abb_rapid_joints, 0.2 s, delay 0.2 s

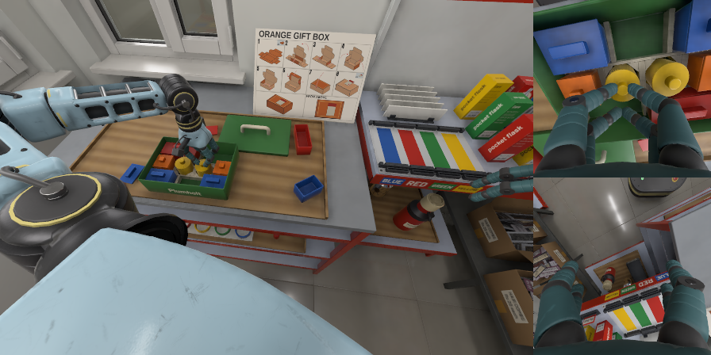R joints 88 52 -74 89 -91 104 128, 515 -276 208, 0 0 -100, 0 100 0, 112, tips 19 -66 131, 19 66 131, -19 66 131, -19 -66 131. L joints 74 98 -87 121 -95 78 129, 345 419 72, 0 0 -100, -26 96 0, 11, tips 18 14 131, 19 -13 131, -19 -7 128, -19 7 128. Torso joints 685. Base. Head 33 56. Camera 113 39 553, 47 30 -83, 54 -84 0
T_ROB_R: MoveAbsJ [88.3,51.6,-74.3,89.4,-91.3,104.4,127.5], vmax, fine, tool0;
T_ROB_R: g_MoveTo 111.7;
T_ROB_R: Set_thumb [18.6,-65.9,131.2];
T_ROB_R: Set_index [18.6,65.7,131.2];
T_ROB_R: Set_middle [-18.6,65.7,131.2];
T_ROB_R: Set_ring [-18.6,-65.7,131.2];
T_ROB_L: MoveAbsJ [74.1,98.2,-86.7,121.3,-94.8,78.4,129.0], vmax, fine, tool0;
T_ROB_L: g_MoveTo 10.6;
T_ROB_L: Set_thumb [18.3,13.9,130.8];
T_ROB_L: Set_index [18.6,-12.8,130.7];
T_ROB_L: Set_middle [-18.6,-6.8,128.0];
T_ROB_L: Set_ring [-18.6,6.9,128.3];
Set_torso [684.5];
Set_base [0.0,0.0,0.0];
Set_head [32.5,55.7];

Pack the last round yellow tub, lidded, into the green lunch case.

T_ROB_R: MoveAbsJ [88.3,51.6,-74.3,89.5,-91.2,104.4,127.6], vmax, fine, tool0;
T_ROB_L: MoveAbsJ [74.8,99.1,-85.7,121.7,-93.8,79.9,128.3], vmax, fine, tool0;
T_ROB_L: g_MoveTo 24.3;
T_ROB_L: Set_thumb [18.3,21.4,131.0];
T_ROB_L: Set_index [18.6,-21.4,130.9];
T_ROB_L: Set_middle [-18.6,-16.8,130.3];
T_ROB_L: Set_ring [-18.6,17.0,130.5];
Set_head [32.4,55.7];
